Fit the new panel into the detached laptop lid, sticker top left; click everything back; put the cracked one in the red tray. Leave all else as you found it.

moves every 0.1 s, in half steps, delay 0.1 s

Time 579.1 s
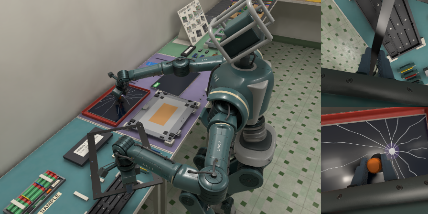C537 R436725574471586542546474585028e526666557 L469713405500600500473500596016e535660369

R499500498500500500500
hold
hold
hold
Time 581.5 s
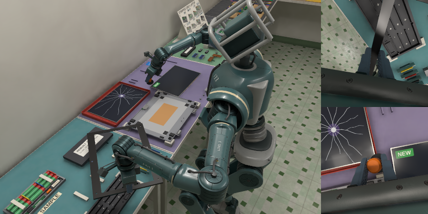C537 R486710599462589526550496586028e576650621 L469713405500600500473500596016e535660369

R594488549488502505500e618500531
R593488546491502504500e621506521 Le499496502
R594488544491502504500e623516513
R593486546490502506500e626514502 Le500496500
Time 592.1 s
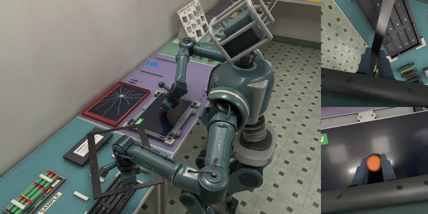C537 R502722538465584541546477586026e535654586 L469713405500600500473500596016e535659369

R499494496515500490500
R500498500505500495500
hold
hold
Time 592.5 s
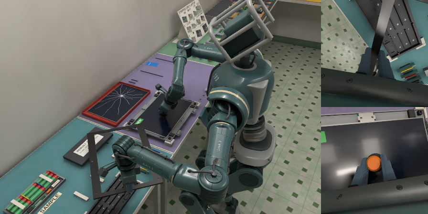C537 R502721538469582547545469584026e533653582 L469713405500600500473500596016e535659369

R501492498
R500484500
R498472506
R496466515499500502500
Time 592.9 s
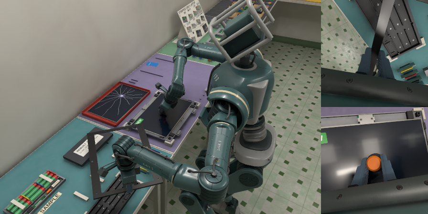C537 R502718538469583547545469584026e533651583 L469713405500600500473500596016e535659369

R495466534498500501500
R491472556495500503500
R484486579495500503500
R482496595495500503500
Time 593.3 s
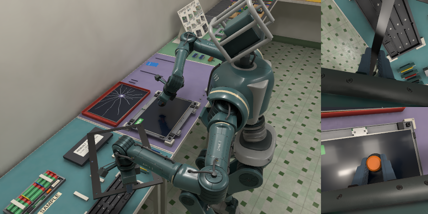C537 R500712549468583545546472584026e540647593 L469713405500600500473500596016e535659369

R482502603493500504500
R483504605493500504500
R481504605495500505500
R481504605495500505500
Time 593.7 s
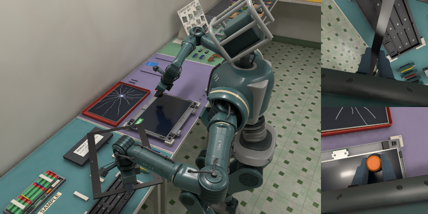C537 R496713571465585540546478586026e555646609 L469713405500600500473500596016e535659369

R481504605493500504500
R481504605493500504500
R481504605493500504500
R483504605495502505500
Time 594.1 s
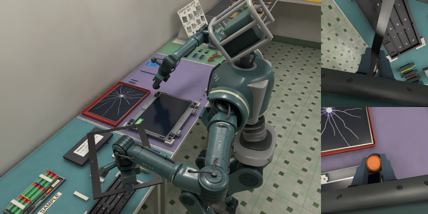C537 R491714593463586535547484587026e570648618 L469713405500600500473500596016e535659369

R483502605495502505500
R483502607493500504500
R481504607493500504500
R482504603493500504500
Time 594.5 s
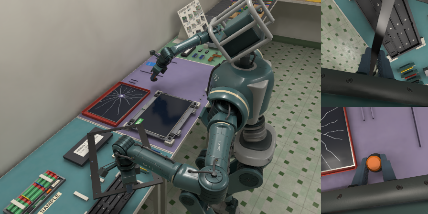C537 R487714616460586531548491587026e579650622 L469713405500600500473500596016e535659369

R484504603493500504500
R484504603495500505500
R484508597495500505500
R484514587495500505500
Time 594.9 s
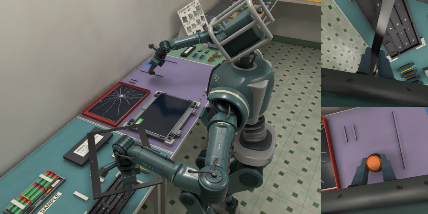C537 R483716637458587527548497588026e580653623 L469713405500600500473500596016e535659369

R487526569495500503500
R492542550498500501500
R496554528e485520494
R499554512e487518494
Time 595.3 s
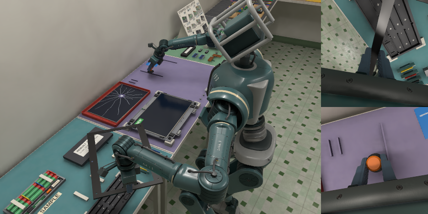C537 R481724649456587524548500588026e577658622 L469713405500600500473500596016e535660369

R499542502e491514495
R502530501
R501518498
R501510498
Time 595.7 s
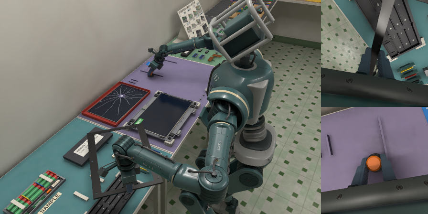C537 R481730649456587524548500588026e575660621 L469713405500600500473500596016e535659369

hold
hold
R500508500498500499526
hold
hold
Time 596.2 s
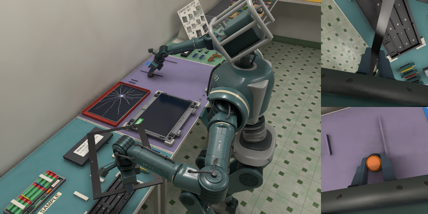C537 R481731649456587524548500588030e575660621 L469713405500600500473500596016e535659369

hold
hold
hold
hold
R502500507502500501500
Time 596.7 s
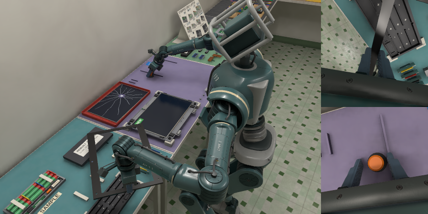C537 R481731648456587523548501588051e575661621 L469713405500600500473500596016e535659369

hold
hold
R502496507 L500496500
R502484507e502484501 L500484500e500484500
R502466507e502466501 L499466502e500464500
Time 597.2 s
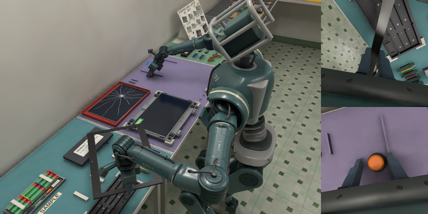C537 R481731649456587524548500588052e575660621 L469711405500600500473500596016e535658369

R503448505e502452501 L502452501e500454500
R500444500e502448501 L500446500e500454500
R500444500e502450501 L500446500e500454500
R501450498e500452500 L500450500e500454500
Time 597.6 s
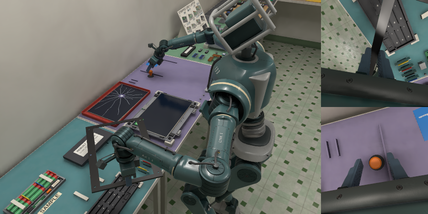C537 R481719649456586524548500588052e576649621 L469700405500600500473500596016e535648369

R500456500e500454500 L500454500e500454500
R500466500e498460499 L500464500e500458500
R500482500e496472499 L500480500e502466501
Re496490499
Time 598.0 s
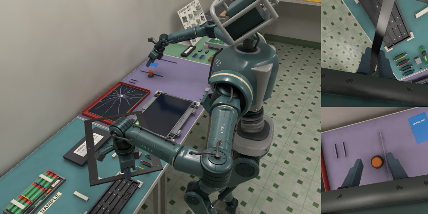C537 R481711649456586524548500588052e575641621 L469693405500600500473500596016e535640369

hold
R500500500
hold
R500498500500500500506
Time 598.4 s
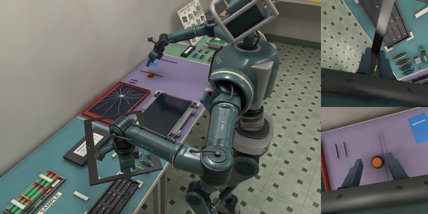C537 R481711649456586524548500588052e575641621 L469693405500600500473500596016e535639369

R507500498
R516502494499500498500
R538504490497500495500
R559508481496500493500
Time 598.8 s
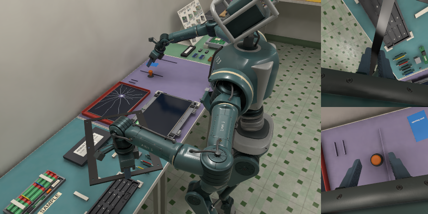C537 R485712648457587523548500588058e579640622 L469693405500600500473500596016e535639369

R582512475492500490500
R598512469491500487500
R607514467492500485500
R607514467492500485500
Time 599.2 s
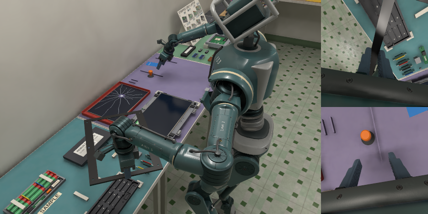C537 R502714643464591520548500588058e590639625 L469693405500600500473500596016e535639369

R605514467492500485500
R605514467492500485500
R605516467492500485500
R605516467492500485500
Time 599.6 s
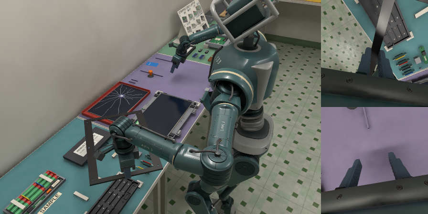C537 R527717635475596514548500588058e611638626 L469693405500600500473500596016e535639369

R607514467492500485500
R607514467492500485500
R605514467492502485500
R605514467492500485500
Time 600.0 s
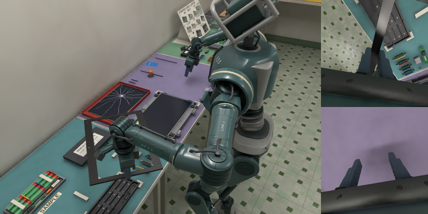C537 R549721628485598508549500587058e628638622 L469693405500600500473500596016e535639369

R607514467492500485500
R609514466492500485500e572498464
R600512468492500485500e566500462
R587510472493500488500e556500464
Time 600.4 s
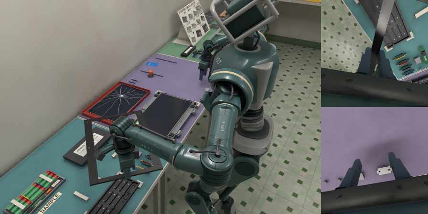C537 R572723620495600503548500588058e643637615 L469693405500600500473500596016e535640369

R564508480494500490500e540498474
R543506487
R522502494499500496500
R509500498
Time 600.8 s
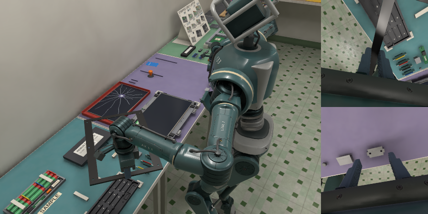C537 R582725617500600500548500588058e650637610 L469693405500600500473500596016e535639369

hold
hold
R500512500
R502524501
R504534501
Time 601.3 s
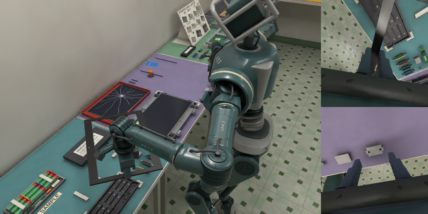C537 R582726617500600500548500587058e648637611 L469693405500600500473500596016e535639369

R504538501500498500500
R502530501
R501518502
hold
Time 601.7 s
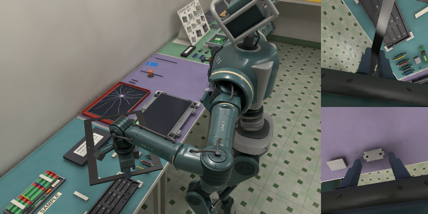C537 R583733617500600500548500588058e645637613 L469693405500600500473500596016e535639369

R500502500
hold
R500500500500500500460
R500500500500500500460
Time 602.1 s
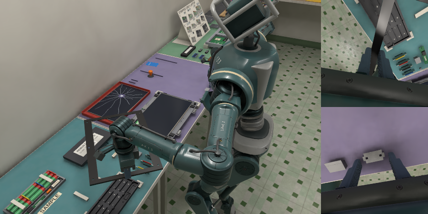C537 R583734617500600500548500588055e645637613 L469693405500600500473500596016e535639369

R500500500500500500460
R500500500500500500460
R500500500500500500490
R500500500500500500490
R500500500500500500490
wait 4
R500488500
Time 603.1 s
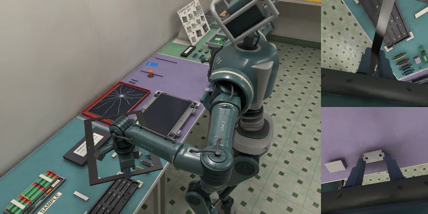C537 R583734617500600500548500588043e645637613 L469693405500600500473500596016e535639369

R499472498
R496456493
R488446482
R478450461e506506493
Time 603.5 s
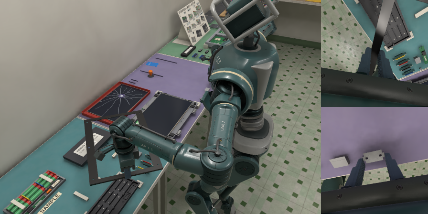C537 R582727616500600500548500588043e649636611 L469693405500600500473500596016e535639369

R465462438
R453480421
R446496408
R444502404499500502500
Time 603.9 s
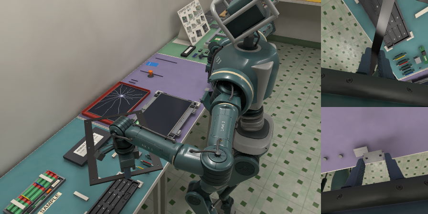C537 R574720602500600500548499588043e641637616 L469693405500600500473500596016e535639369

R439502404
R437500404
R435502403e354508534
R440502402
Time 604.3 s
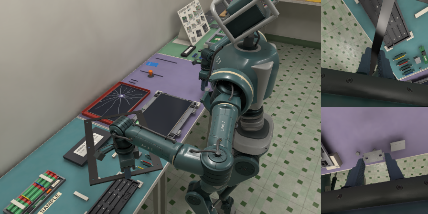C537 R562720582500600500548500588043e614640625 L469693405500600500473500596016e535639369

R443500399
R448500394
R450500395
R450500397e359524453
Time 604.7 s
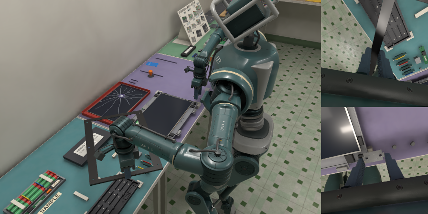C537 R551720561500600501548499588043e581645622 L469693405500600500473500596016e535639369

R450500397e367520440
R449500399
R447500400498500501500
R450500410
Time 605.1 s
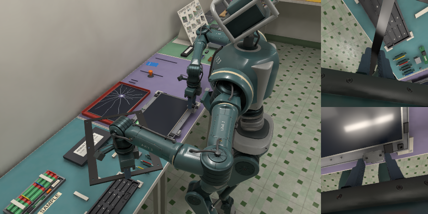C537 R540720539501600501548499588043e555649608 L469693405500600500473500596016e535639369

R459500422
R472498444
R482498466
R490500485
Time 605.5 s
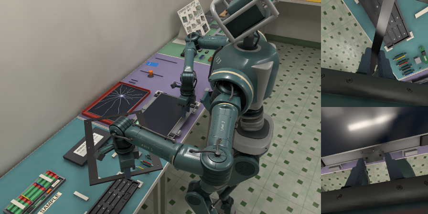C537 R532720525500600500548500588043e545652597 L469693405500600500473500596016e535639369

hold
R500500500
hold
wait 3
R500508500
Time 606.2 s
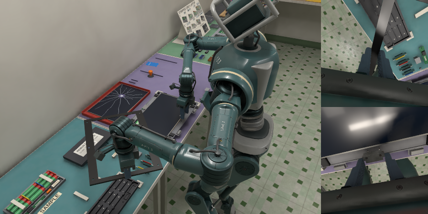C537 R531720524500600500548500588043e544652597 L469693405500600500473500596016e535639369

R500518500
R500524500
R498526501
R500524500
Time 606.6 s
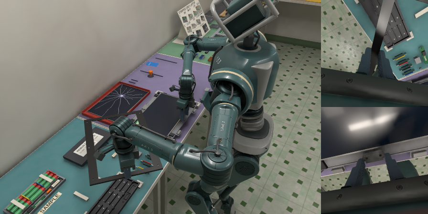C537 R531725524500600500548500588043e545654596 L469693405500600500473500596016e535639369

R500518500
R500512500
R500508500
hold
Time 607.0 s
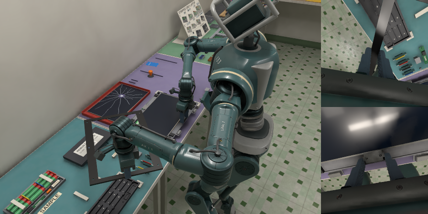C537 R531727524500600500548500588043e545656596 L469693405500600500473500596016e535639369

R500506500
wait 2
R502520501
R502530501
R502534501
R500528500 L498502501
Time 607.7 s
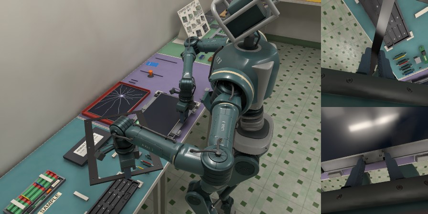C537 R531728524499600500548500588043e545656596 L470692405500600500473500596016e535639369

R500514500
R500498500
R500494500
hold
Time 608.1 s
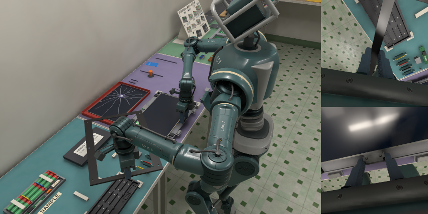C537 R531728524500600500548500588043e545656596 L469693405500600500473500596016e535639369

R500494500
hold
hold
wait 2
R500500500
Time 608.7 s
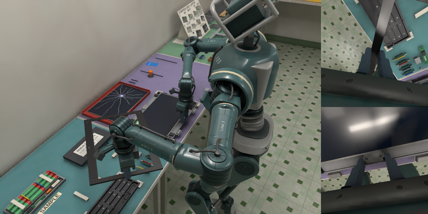C537 R531727524500600500548500588043e545656596 L469693405500600500473500596016e535639369

R500504500502500501515
hold
hold
hold
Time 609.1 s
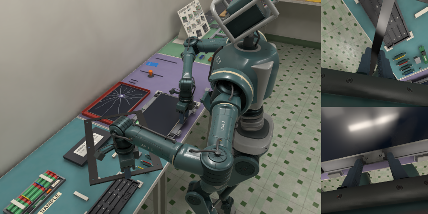C537 R531728524500600500548500588058e545656596 L469693405500600500473500596016e535639369

R502498501
R502474501
R500450500
R498454499
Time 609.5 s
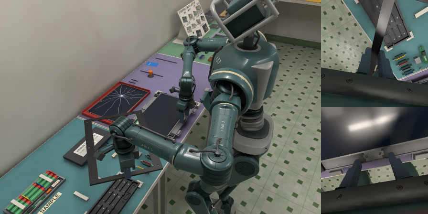C537 R531722524500600500548500588058e544653596 L469693405500600500473500596016e535639369

R500468500 L499500502
R500466506 L500504508500502500500
R498456516498500499460 L499512520500506500500
R495456534498500499460 L498522539502512501500
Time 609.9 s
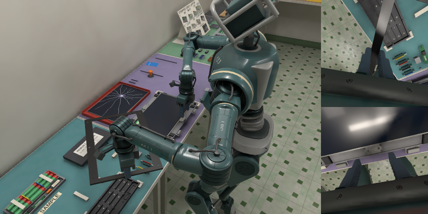C537 R531714525500600500548500588055e545649598 L469694407500600500475500597016e534639370

R493466556500500500460 L497532557502516501500
R490482580500500500460 L498544576500522500500
R488494596500500500463 L496552590500526500500
R488500603 L495554594502526501500
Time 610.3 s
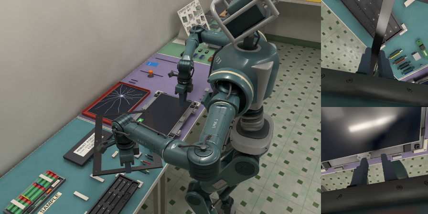C537 R529710541500600500548500588019e556643610 L468703422500600499490501599016e523637373

R489502601 L495552592502526501500
R491504601 L497550593502526501500
R490504603e571484536 L499548593502526501500e426498556
R490502595 L505538595502524501500
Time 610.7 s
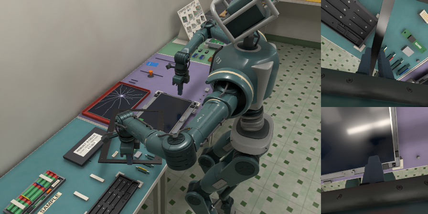C537 R527710562500600500548500588000e573641620 L468714442500600500509500600016e507637383

R490500580 L511526594502522501500
R493502556 L521516597500520500500
R495502534 L526508601500520500500
R498500516 L528502603502520501500e444498574
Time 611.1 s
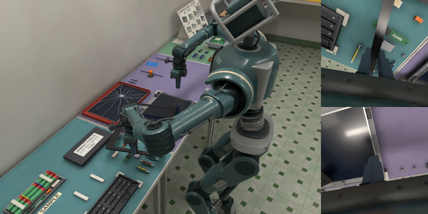C537 R525710575500600500548501588000e581640623 L471718463500600499524501597016e494637397

L530500602502520499500
L530500602502518499500
L532502602502518501500
L529506597500518500500
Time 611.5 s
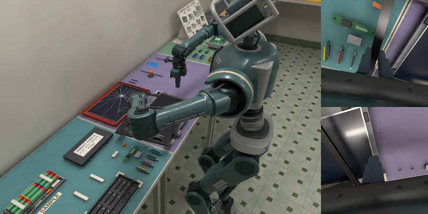C537 R525710576500600500548500588000e582639623 L478719485500600500538500593016e484638415

L526508588500518500500e472506586
L521512566502514501500e483504570
L514514545502508501500
L506516522
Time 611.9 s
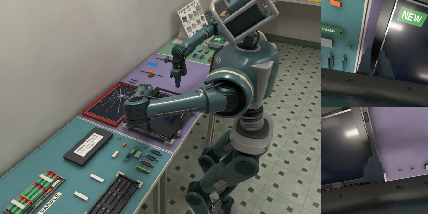C537 R525710576499600500548500588000e581639623 L482721500499600500547501588016e480640430

L502512509
L500506500
hold
hold
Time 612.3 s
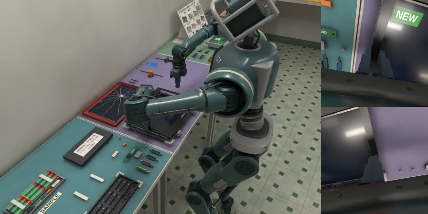C537 R525710575500600500548500588000e581639623 L483723501499600500547500588016e479641432

L500500500501502498500
hold
hold
R500526500 L498508499
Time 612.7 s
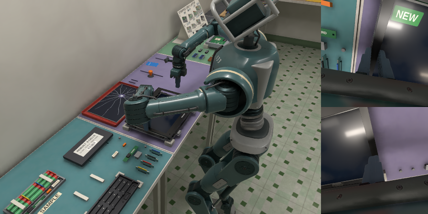C537 R525710576500600500548500588000e581639623 L483723501500600500548500588016e479641431

R502550501 L499516498
R502552501501500498500 L501522498
R500542500 L502520501
R500538500 L500516500
